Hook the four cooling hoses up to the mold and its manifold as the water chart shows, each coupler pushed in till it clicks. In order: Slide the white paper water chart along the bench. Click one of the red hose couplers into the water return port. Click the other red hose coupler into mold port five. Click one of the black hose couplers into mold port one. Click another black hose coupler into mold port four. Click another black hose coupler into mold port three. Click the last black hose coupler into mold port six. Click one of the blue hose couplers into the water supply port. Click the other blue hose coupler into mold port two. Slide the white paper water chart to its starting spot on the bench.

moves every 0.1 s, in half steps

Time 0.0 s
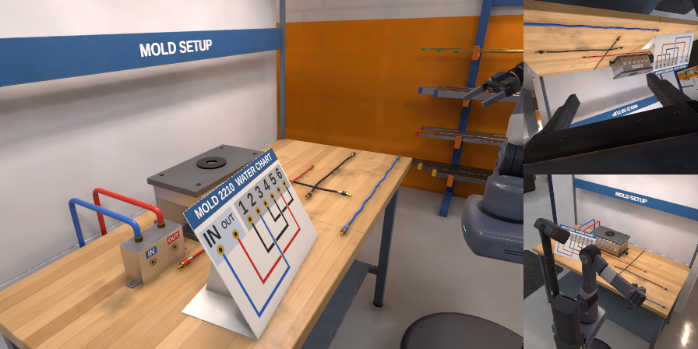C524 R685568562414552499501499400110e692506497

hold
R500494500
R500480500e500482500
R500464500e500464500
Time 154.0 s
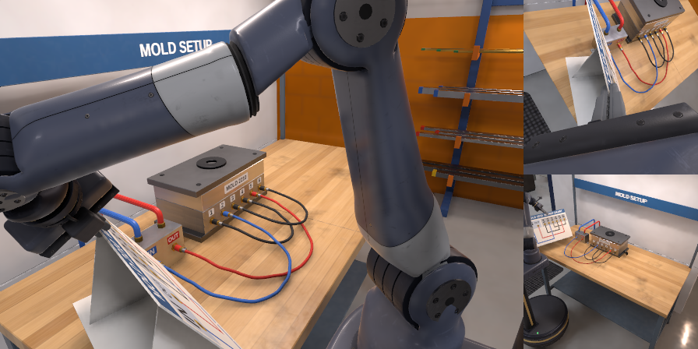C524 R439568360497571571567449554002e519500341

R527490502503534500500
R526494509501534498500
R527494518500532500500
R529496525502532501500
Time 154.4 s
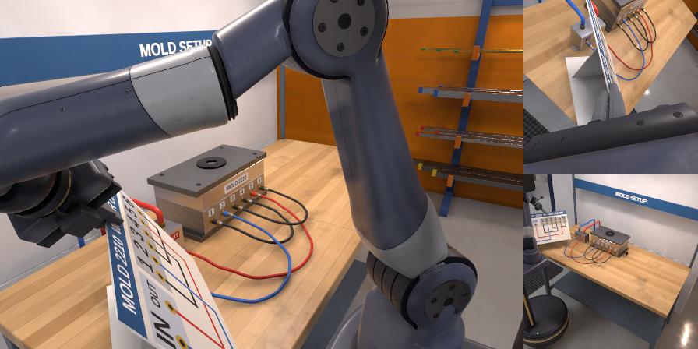C524 R444567362515571569579449535002e515502341

R529496528503532500500
R528498529501532498500
R528496532501532498500
R530496536501532498500
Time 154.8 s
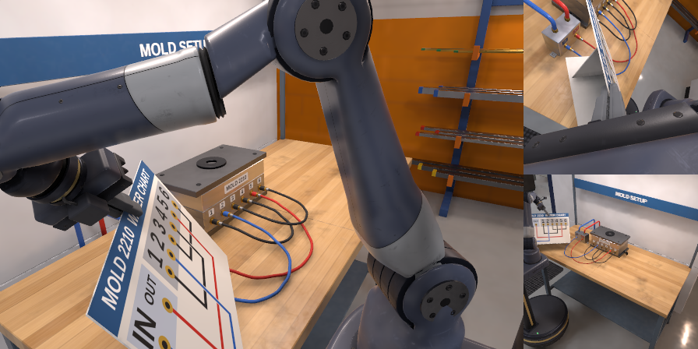C524 R450567367530571564585449517002e513503344

R531496537501530498500
R532498543500528500500
R535498548500528500500
R538496557500526500500
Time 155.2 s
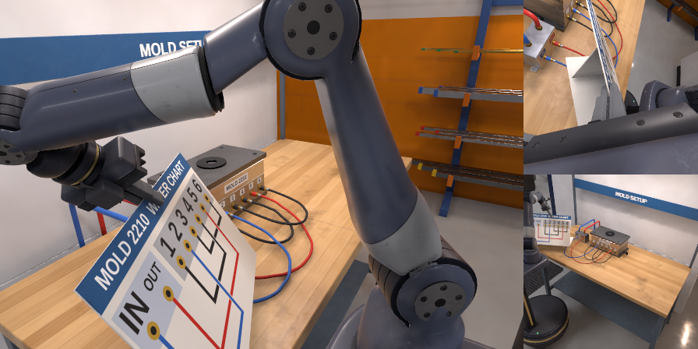C524 R456567376543571556586449497002e512503349

R541496559502524501500
R543496566502522501500
R543496569502520501500
R547496575502516501500
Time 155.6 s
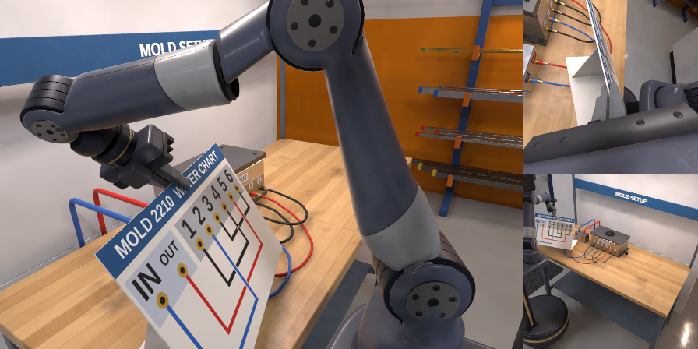C524 R465566392553571547585451479002e516501355

R547496575500514503500
R550496577500512503500
R550496580500510503500
R549498582502510501500
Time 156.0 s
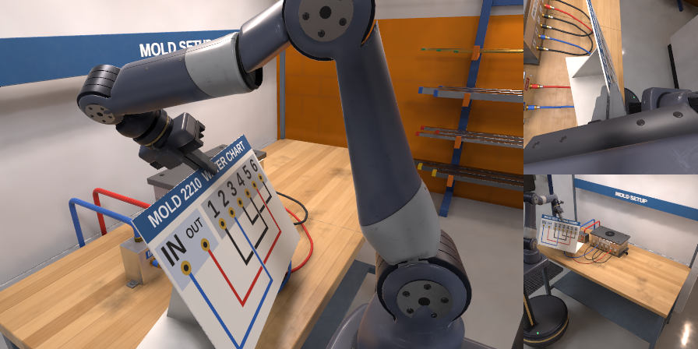C524 R474566406555572543584453472002e521499360

R546498582502510504500
R546500582502508504500
R545500579502508504500
R541504578502506504500
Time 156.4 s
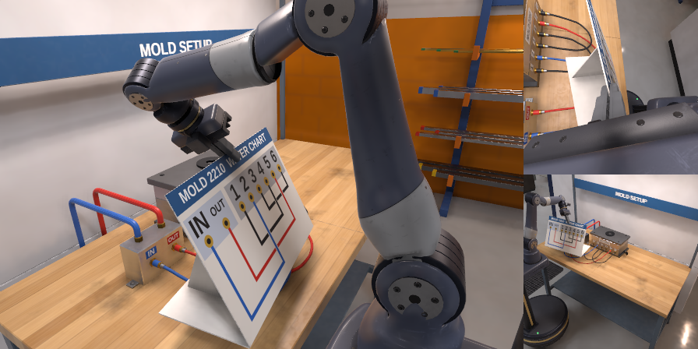C524 R485567426555574539583457465002e525499366

R540508579503506505500
R534516571503502505500
R524524561502500507500
R516532540503500505500
